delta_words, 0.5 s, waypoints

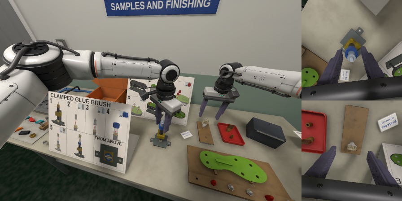R 328 407 406, 0 100 0, -97 0 25, 77. L 53 373 308, 0 100 0, -57 0 82, 45. Base. Camera 512, 0 60 80, 100 0 0

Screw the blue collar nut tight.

R right 0 L right 0 ccw 66 B500500500
